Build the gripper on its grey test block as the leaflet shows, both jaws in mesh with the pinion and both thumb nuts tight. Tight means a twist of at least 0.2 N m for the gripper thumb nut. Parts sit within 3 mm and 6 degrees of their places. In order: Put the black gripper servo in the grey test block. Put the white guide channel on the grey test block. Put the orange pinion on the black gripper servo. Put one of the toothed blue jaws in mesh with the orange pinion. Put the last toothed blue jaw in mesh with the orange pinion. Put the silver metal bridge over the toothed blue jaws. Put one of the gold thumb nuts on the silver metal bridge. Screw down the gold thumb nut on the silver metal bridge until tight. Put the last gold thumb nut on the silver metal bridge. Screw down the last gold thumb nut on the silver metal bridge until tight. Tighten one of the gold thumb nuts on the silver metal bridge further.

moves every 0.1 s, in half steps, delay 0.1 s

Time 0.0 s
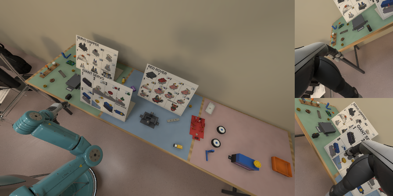C559 R397669311500600500504500600096t515488623i521606624m504606625e446667260 L301680304500600500496500400096t515512623i521394624m504394625e267686246

hold
L498482505e452470529
L495458512e404428562
L479446529e399406571
L465444551e417408558
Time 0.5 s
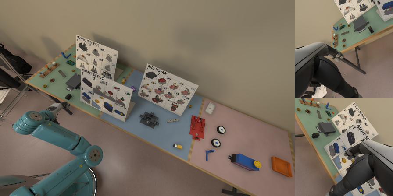C559 R397669311500600500504500600096t515488623i521606624m504606625e446667260 L300675306500600501496501400096t515512623i521394624m504394625e257679252

L456446567e430410544
L450448574e438412532
L449452575e448416522
L447452576e470434520
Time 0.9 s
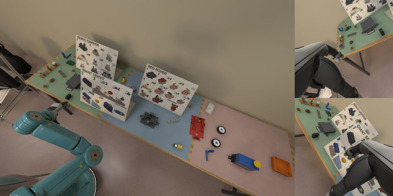C559 R397669311500600500504500600096t515488623i521606624m504606625e446667260 L290664320500600500496500400096t515512623i521394624m504394625e242660262

L450456570
L457464562
L471474544
hold
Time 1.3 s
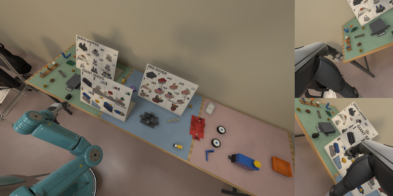C559 R397669311500600500504500600096t515488623i521606624m504606625e446667260 L280655335500600499496499400096t515512623i521394624m504394625e239649267

L497496504
hold
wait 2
R500498500
Re510494511 Le501504506
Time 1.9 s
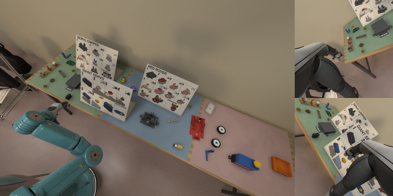C559 R397669311500600500504500600096t515488623i521606624m504606625e446667260 L279654336500600500496500400096t515512623i521394624m504394625e239648268

Re518490518 L500498500e501510511
Re522488522 Le503512514
Re523484524 Le503512514
Re524482526 Le502514517
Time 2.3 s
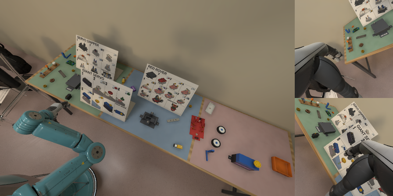C559 R397669311500600500504500600096t515488623i521606624m504606625e449665263 L280654336500600500496500400096t515512623i521394624m504394625e239650269

Re524482526 Le504516521
R500498500e522482527 Le505520522
Re521482528 Le505520524
Re521482528 Le506520526
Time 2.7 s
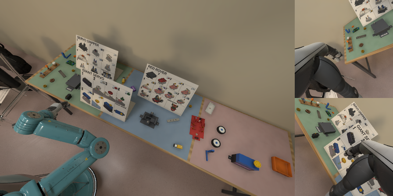C559 R397669311500600500504500600096t515488623i521606624m504606625e454661269 L279654336500600500496500400096t515512623i521394624m504394625e239654273

Re518484527 Le505520527
Re514486524 Le506518529
Re514486522 Le505516527
Re513488521 Le498510523
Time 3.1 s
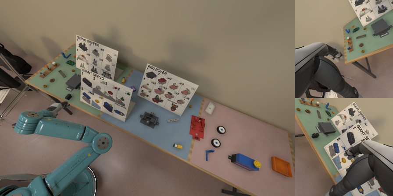C559 R397668311500600500504500600096t515488623i521606624m504606625e457658275 L280654336500600500496500400096t515512623i521394624m504394625e240658279

Re510490520 Le491502518
Re507492519 Le487496513
Re505494518 Le488496511
Re504496516 Le490498512
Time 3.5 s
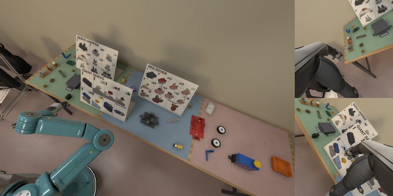C559 R397668311500600500504500600096t515488623i521606624m504606625e460656279 L279654336500600500496500400096t515512623i521394624m504394625e239659283

Re503498514 Le492500511
Re504500512 L500502500e493500508
R500502500e502498508 Le494500505
Re503500505 Le496500504
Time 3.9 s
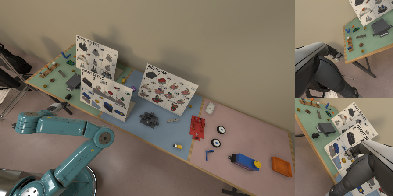C559 R397668311500600500504500600096t515488623i521606624m504606625e460655282 L280654336500600500496500400096t515512623i521394624m504394625e237659285

Re503500505 Le497500504
L500502500
hold
hold
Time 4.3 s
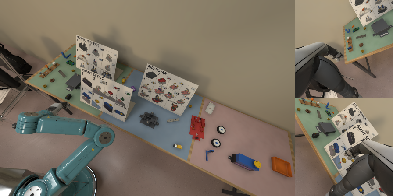C559 R397668311500600500504500600096t515488623i521606624m504606625e460655283 L280654336500600500496500400096t515512623i521394624m504394625e236659286

hold
hold
R501502502
Li499500500m500513500
Li497500500m500539491
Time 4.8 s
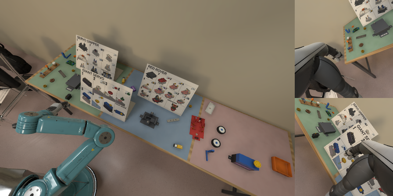C559 R397669311500600500504500600096t515488623i521606624m504606625e460655283 L280654335500600500496500400096t515512623i521394624m504394625e236659286

Li495500500m501557468
Li495500500m502548453
Lm502525458
Lm501507477
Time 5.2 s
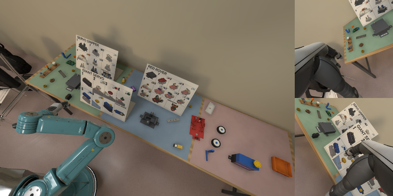C559 R397669311500600500504500600096t515488623i521606624m504606625e460655283 L280654335500600500496500400072t515512623i516395624m506455582e236659286

hold
hold
hold
R500494500 L500498500500502500500i500502501
R500466500e498470501 L503488501499508498500t500494502i500511502e496488497
